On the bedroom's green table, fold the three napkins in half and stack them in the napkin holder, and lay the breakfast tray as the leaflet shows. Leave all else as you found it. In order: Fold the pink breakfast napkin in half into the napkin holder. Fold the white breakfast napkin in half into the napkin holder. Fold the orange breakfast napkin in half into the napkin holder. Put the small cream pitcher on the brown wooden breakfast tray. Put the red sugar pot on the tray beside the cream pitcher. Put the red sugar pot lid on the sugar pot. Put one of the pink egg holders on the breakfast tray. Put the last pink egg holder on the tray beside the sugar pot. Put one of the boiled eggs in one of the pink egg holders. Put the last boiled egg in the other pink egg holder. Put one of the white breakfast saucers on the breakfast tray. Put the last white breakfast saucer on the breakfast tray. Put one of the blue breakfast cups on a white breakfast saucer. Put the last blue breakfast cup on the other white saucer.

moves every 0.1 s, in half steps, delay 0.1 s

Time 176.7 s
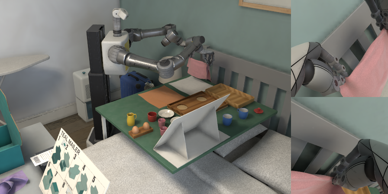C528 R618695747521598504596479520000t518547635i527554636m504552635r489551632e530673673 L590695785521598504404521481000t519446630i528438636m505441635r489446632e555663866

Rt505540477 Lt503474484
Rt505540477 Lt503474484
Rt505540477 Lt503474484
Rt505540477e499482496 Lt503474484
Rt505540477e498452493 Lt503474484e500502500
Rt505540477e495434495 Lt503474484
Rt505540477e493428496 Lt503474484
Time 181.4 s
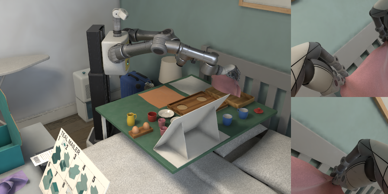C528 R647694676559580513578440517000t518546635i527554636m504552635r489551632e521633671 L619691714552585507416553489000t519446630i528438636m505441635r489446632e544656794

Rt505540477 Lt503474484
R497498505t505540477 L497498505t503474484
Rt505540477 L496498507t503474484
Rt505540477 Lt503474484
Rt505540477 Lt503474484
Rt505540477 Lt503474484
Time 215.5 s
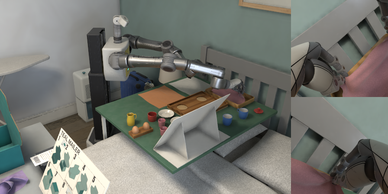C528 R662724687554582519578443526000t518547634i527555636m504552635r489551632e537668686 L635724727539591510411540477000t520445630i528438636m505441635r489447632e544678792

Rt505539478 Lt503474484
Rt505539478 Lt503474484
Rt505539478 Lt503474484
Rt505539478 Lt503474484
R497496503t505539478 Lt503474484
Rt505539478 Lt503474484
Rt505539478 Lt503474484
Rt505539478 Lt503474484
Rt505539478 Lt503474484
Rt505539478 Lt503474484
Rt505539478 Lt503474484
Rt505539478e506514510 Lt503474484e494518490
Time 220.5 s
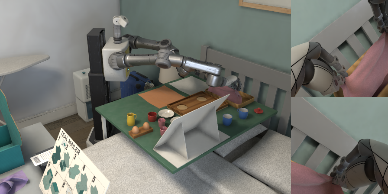C528 R652715680554582522576442530000t518547634i527555636m504552635r489551632e528657674 L621716715541591511412542477000t520445630i528438636m505441635r489447632e540675787

R499508504t505539478 L497512503t503474484
R500512506t505539478 L500516506500502500500t503474484
R504512507t505539478 L504516509t503474484
R508512510t505539478 L507514512t503474484
R508512510t505539478 L507512512t503474484
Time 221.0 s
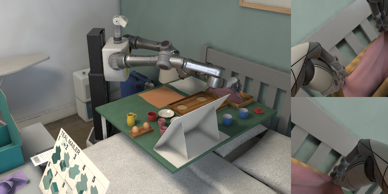C528 R653718681553582522576442531000t518547634i527555636m504552635r489551632e530661676 L622721716541591511412542478000t520445630i528438636m505441635r489447632e541677788

R507512512500502500500t505539478 L509512513498500501500t503474484
R509512513t505539478 L509512513t503474484e497510495
R509512513498504499500t505539478 L509512513499500502500t503474484
R509512513498504499500t505539478 L507510512t503474484
R509514513499504502500t505539478 L509512513499500502500t503474484
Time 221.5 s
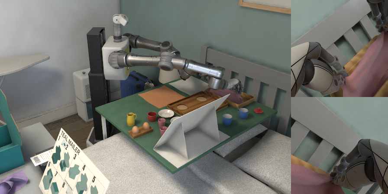C528 R657722683553582520577443530000t518547634i527555636m504552635r489551632e533664679 L625725719539591510411541478000t520445630i528438636m505441635r489447632e541679789

R510510511t505539478 L511510513t503474484
R509510513498504499500t505539478 L509510513499500502500t503474484
R509510513498504499500t505539478 L509508513t503474484
R509510513499504502500t505539478 L507508512498500501500t503474484
R507512512499504502500t505539478 L507510512t503474484
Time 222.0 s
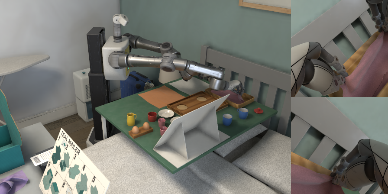C528 R660726686552583518579444527000t518547634i527555636m504552635r489551632e536668684 L629728721538592509411539477000t520445630i528438636m505441635r489447632e542681789

R507508512499504502500t505539478 L509510513499500502500t503474484
R505508512498504499500t505539478 L506508510t503474484
R502504507t505539478 L502504509t503474484
R500502506500502500500t505539478 L500500506t503474484
Rt505539478 Lt503474484
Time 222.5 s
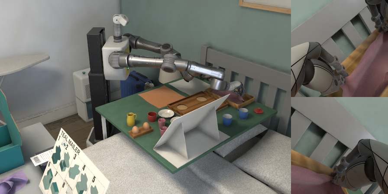C528 R662729687552584517580445525000t518547634i527555636m504552635r489551632e538670688 L631730723537592509410538477000t520445630i528438636m505441635r489447632e542683789

Rt505539478 Lt503474484
Rt505539478 Lt503474484
Rt505539478 Lt503474484
Rt505539478 Lt503474484
R497498503t505539478 L497498505t503474484
R499500504499502502500t505539478 L498500508499500502500t503474484
R500504508499504502500t505539478 L504504509499500504500t503474484e496500493
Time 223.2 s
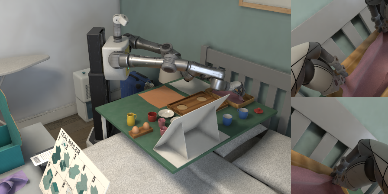C528 R663729688552584516580446525000t518547634i527555636m504552635r489551632e539670689 L631731723536593509410538477000t520445630i528438636m505441635r489447632e542683789

R503504511498506501500t505539478 L505506512499502504500t503474484e495498495
R507508512497506503500t505539478 L507504512498502506500t503474484e495506497
R509506515498506506500t505539477 L509506515498502506500t503474484e495510497
R507516514498508506500t505539477 L507514514498504508500t503474484e497518497
R509510513497510505500t505539477 L511508513498504508500t503474484e499514498
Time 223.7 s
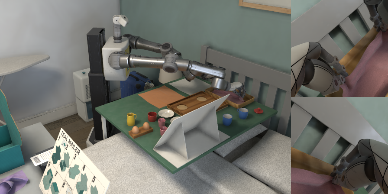C528 R666733690549586513584449521000t518547634i527555636m504552635r489551632e541673695 L634733725531595507408532479000t520445630i528438636m505441635r489447632e542683790

R505512512498510506500t505539478 L509510515496504507500t503474484e499514498
R505514514498510508500t505539478 L507512512498506508500t503474484
R506506510496510507500t505539477 L509508515498506508500t503474484
R503514511496510507500t505539477 L503512511498506508500t503474484
R502508509498510508500t505539477 L505508512498504508500t503474484e492506490
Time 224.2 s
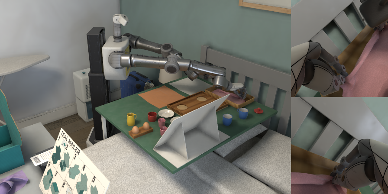C528 R669737692544590507589456514000t518547634i527555636m504552635r489551632e545680706 L637737727524597504405525483000t520445630i528438636m505441635r489447632e543684791

R497504510498508506500t505539478e504566540 L503508511498504508500t503474484e493504488
R494500509t505539478e504552526 L500502508499504504500t503474484
R492496508498502499500t505539478 L498500508499502502500t503474484
R489498503t505539478 Lt503474484
Rt505539478 Lt503474484
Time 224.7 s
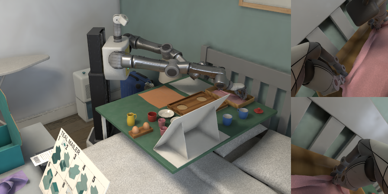C528 R670738693541591505590459511000t518548634i527555636m504552635r489551632e545688711 L638739728521598503403521485000t520445630i528438636m505441635r489447632e542684790

Rt505539478 Lt503474484
Rt505539478 Lt503474484
Rt505539478 Lt503474484
Rt505539478 Lt503474484
Rt505539478 Lt503474484
Rt505539478 L492496506t503474484
Rt505539478 L490496508t503474484
Rt505539478 Lt503474484
Rt505539478 Lt503474484
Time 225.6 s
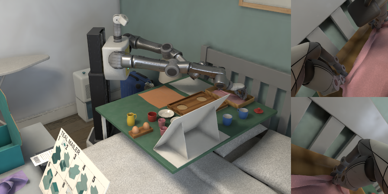C528 R670738693541591505590459511000t518548634i527555636m504552635r489551632e545687711 L638739728521598503403521485000t520445630i528438636m505441635r489447632e543683792

Rt505539478 L495498505t503475484
Rt505539478 Lt503475484
Rt504532483i493480491m501492495r500504500 L496498507t501481489i493520491m501507496r500497500
Rt500509494i498499498m502506499r500513501 L500496508t498502499i496506496m501497499r500488500
R489494503t497486500i499513500m502518501r500517501 L503496511t496522504i498493499m501488500r500485500
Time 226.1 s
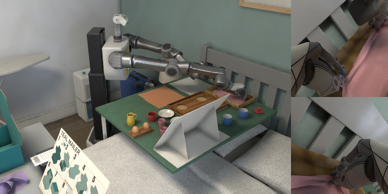C528 R670738693541591505590459511000t518547634i527556636m504552634r489552631e545687711 L638739729521598503403521485000t520445630i526437637m505441635r489445631e543684791

Rt497480500i499517500m502520501r500517500 L503496511t495527505i499490499m501485501r500483500
R488494505t496477501i498518499m502518501r500511499 L501496511t495528504i499488500m501487501r500490500
R488494505t498489500i499508499m501507500r500507499 L501496511t498512501i500494500m500495500r500494500
Rt500497500 L499496510t500502500i500499500
R490494506t500501500m500499500e501516504 L499496510m500501500
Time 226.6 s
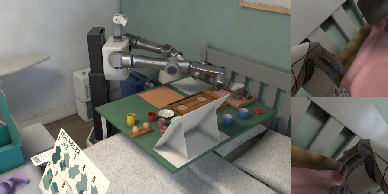C528 R670737693541591505590459511033t515526634i525575635m507575635r489573631e545683710 L640738730520598503403521485033t514475634i525425635m506425635r489426632e542685790

Ri500499500e499514504 L501496513e495506488
L501496513e493504488
R489492503 L499492510
R489490503 L496492507
R489486503501500498500 L492486506
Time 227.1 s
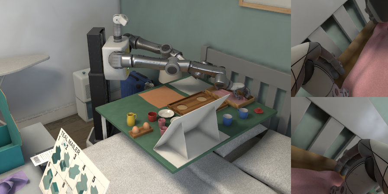C528 R670737693541591505590459511031t515527634i525574635m507574635r489574631e545682710 L642738731520598503403521485030t515473634i525426635m506426635r489425632e541685789

R489482503501500496500 L492482506
R487474501501498496500 L492474506
R487470501502498494500 L490470506
R486468498502498494500 L490468506501500498500
R482470497502496494500 L487470503502498494500
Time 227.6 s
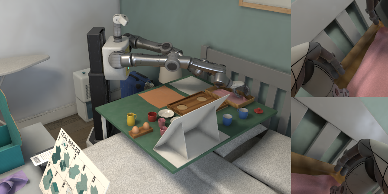C528 R669732692545589506589455511031t515527634i525574635m507574635r489574631e544671705 L642733731521598503403521485030t515473634i525426635m506426635r489425632e543680791

R481472493501494496500 L484468498500498492500
R481472493501494496500 L483470495501498490500
R483476495501496496500 L486474498500498492500
R485480496501496496500 L488478499502498494500
R488484497 L490484499501498496500
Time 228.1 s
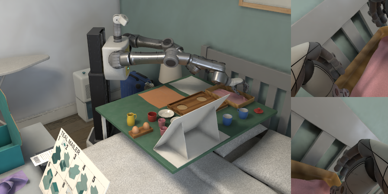C528 R666725691548587508586451514031t515527634i525574635m507574635r489574631e541662697 L640725730528596504406529484030t515473634i525426635m506426635r489425632e545673795

R490490497501498498500 L492490500
R493494502 L495494503501500498500
hold
hold
hold
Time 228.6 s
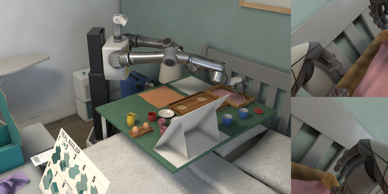C528 R665724690549587509585450516031t515527634i525574635m507574635r489574631e540661695 L639724729530595505406531483030t515473634i525426635m506426635r489425632e545673794

L495498505
R493498502t499497500i500503500m500503500r500504500 Lt500502500i500498500m500498500r500498500
R490496506t499493500i500507500m500507500r500507500 L492496508t499506500i500494500m500494500r500494500
R485494510501500498500t498491500i500510500m500510500r500510500 L484494512t499509500i500491500m500491500r500491500
R477494517499498496500t498490500i500511500m500511500r500510500 L476494519499498502500t498510500i500489500m500489500r500490500
R467494522500498494500t498489500i500511500m500511500r500511500 L467492524499498504500t498511500i500489500m500489500r500490500
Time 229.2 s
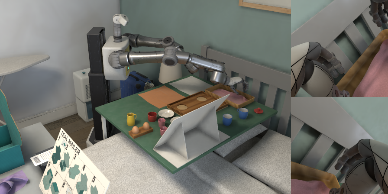C528 R663724691550586510585449516047t514520634i525582635m507583635r489583631e538658691 L637723730530595505406531483045t514480634i525419635m506419635r489418632e547670799

R457492528502498492500t498489500i500511500m500511500r500511500 L457490530499498504500t498511499i500489500m500489500r500489500
R452490535502498492500t498489500i500511500m500511500r500511500 L451490537499498504500t498511499i500490500m500490500r500489500
R449490536502496492500t498489500i500510500m500510500r500511500 L448490540498498506500t498511500i500490500m500490500r500489500e516468550
R449492538504496493500t498489500i500510500m500510500r500510500 L448488540500496506500t498511500i500489500m500489500r500489500e510468542
R449492536504496493500t498489499i500509500m500510500r500510500e462544432 L449490538500496506500t498510500i500489500m500489500r500489500e506470539
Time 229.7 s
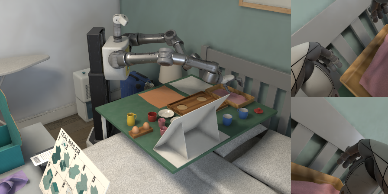C528 R652721699556582511581443517082t511502634i525600635m507600635r489601631e526657671 L626721739528596505406528481080t511497634i525401635m507401635r489400632e552659814

R449492536502496492500t498490499i500510500m500511500r500509500e463556437 L449490536500498508500t498510499i500490500m500489500r500490500
R449494536502496494500r500508500e466554448 L449492536500498508500t499508499i500496500m500492500r500492499
R451494537501496496500i500503500r500504500e469550459 L451492539500496506500i500496499m500495500
R451494537501494498500i500501500 L450494541498496506500
R452498539500494500500 L450498541498496508500
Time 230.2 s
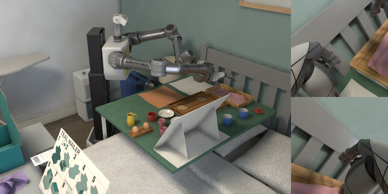C528 R639720709559579513577439518104t509490633i525612635m507612635r489613631e516669657 L612719748524597505405524478104t509510633i525389635m507388636r489387631e553652826

R452498541499494504500 L450500541500494508500
R452502541497494510500 L452502541500494508500
R454502540496494514500 L452504541500494508500e500490531
R454504542496494515500 L454506542499492510500e500490531
R456506540493494519500 L456508540498492508500e501494529
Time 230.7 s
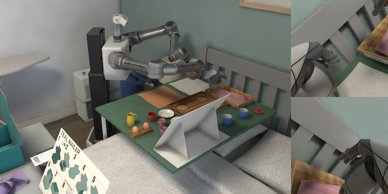C528 R627720719553583514580445523104t509490633i525611635m507612635r489613631e514665656 L599720759518598504405518473104t509510633i525387635m507387636r489387631e553649836

R459508539492494521500 L459510539498494508500
R464508536492494521500 L462512535500494508500
R469508533492494521500 L467510533500494508500
R471508532492494521500 L470510529498494508500
R469508531492494521500 L472510530498494508500
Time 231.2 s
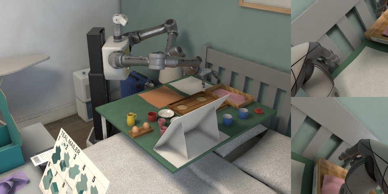C528 R617723728537592510587462531104t509490633i525611635m507612635r489613631e516652662 L589723768512599503406512468104t509510633i525387635m507387636r489387631e553648844

R469508531494494523500 L470510529498494506500
R469508531494494523500 L470510529498494506500
R471508532492494521500 L470510529498494506500
R471510532492494521500 L470510529498494506500
R469510531492494521500 L470510529498494506500e497498518
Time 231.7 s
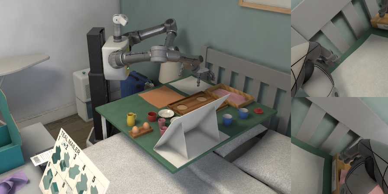C528 R609726735518598505591482537104t509490633i525611635m507612635r489613631e520647668 L581726775506600501408506462104t509510633i525387635m507387636r489387631e553649850

R470508529493494519500 L472510530500494506500
R474506526496494515500 L475506524500496506500
R480506520496496514500 L481506518499496504500
R488504513497498510500 L486504513
R494500509 L492502508499498502500
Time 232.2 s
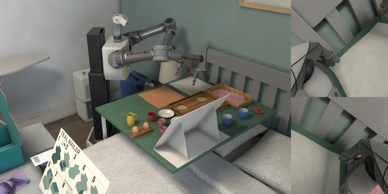C528 R602729741502600501591497542104t509490633i525611635m507612635r489613631e523648671 L575729781502600500409502458104t509510633i525387635m507387636r489387631e553649854

hold
R496498501
hold
hold
hold
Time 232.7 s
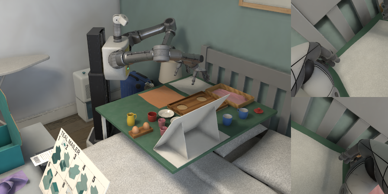C528 R602729742502600501591498542104t509490633i525611635m507612635r489613631e523648671 L575729781501600500409501458104t509510633i525387635m507387636r489387631e553649855

hold
R499500502 L500498500
R500500500 L502498499
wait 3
R498500501 L498502501
R499506502 L498506499
